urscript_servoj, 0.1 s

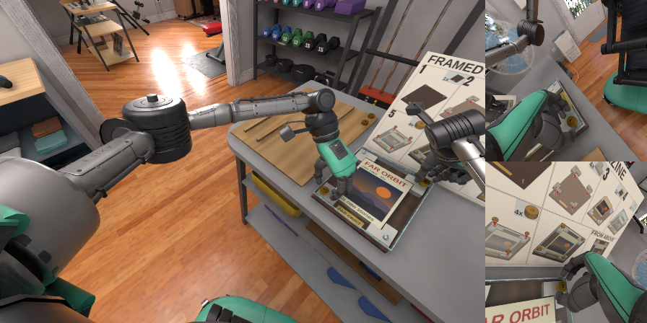R joints 45 32 -32 88 7 -101 80, 583 -317 853, 1 1 -100, 48 -88 0, 29, tips 16 24 125, 24 68 126, 6 68 124, -10 40 66, -21 39 60. L joints 81 12 -86 64 113 -75 -81, 475 -67 850, 0 -1 -100, 59 81 -1, 34, tips 15 -25 124, 24 -78 126, 6 -69 125, -10 -40 66, -22 -39 60. Torso joints 246. Base. Head 19 42. Camera 131 27 1296, 61 25 -75, 33 -94 -4
servoj([0.7859, 0.5536, -0.5670, 1.5402, 0.1255, -1.7714, 1.3931]) # right
rq_move(178) # right
set_thumb([0.016, 0.024, 0.125]) # right
set_index([0.024, 0.068, 0.126]) # right
set_middle([0.006, 0.068, 0.124]) # right
set_ring([-0.010, 0.040, 0.066]) # right
set_little([-0.021, 0.039, 0.060]) # right
servoj([1.4219, 0.2061, -1.5096, 1.1165, 1.9754, -1.3028, -1.4185]) # left
rq_move(166) # left
set_thumb([0.015, -0.025, 0.124]) # left
set_index([0.024, -0.078, 0.126]) # left
set_middle([0.006, -0.069, 0.125]) # left
set_ring([-0.010, -0.040, 0.066]) # left
set_little([-0.022, -0.039, 0.060]) # left
set_torso([0.246])
set_base([0.000, 0.000, 0.0000])
set_head([0.3397, 0.7385])

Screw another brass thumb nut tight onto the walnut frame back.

servoj([0.6912, 0.7046, -0.5341, 1.6775, 0.3018, -1.5199, 1.0892]) # right
rq_move(179) # right
set_thumb([0.016, 0.024, 0.124]) # right
set_middle([0.006, 0.068, 0.125]) # right
servoj([1.4372, 0.3694, -1.5692, 1.3920, 1.8606, -0.9907, -0.9385]) # left
rq_move(177) # left
set_index([0.024, -0.070, 0.126]) # left
set_middle([0.006, -0.070, 0.126]) # left
set_ring([-0.010, -0.041, 0.066]) # left
set_little([-0.021, -0.040, 0.060]) # left
set_base([0.000, 0.000, 0.0001])
set_head([0.3398, 0.7367])
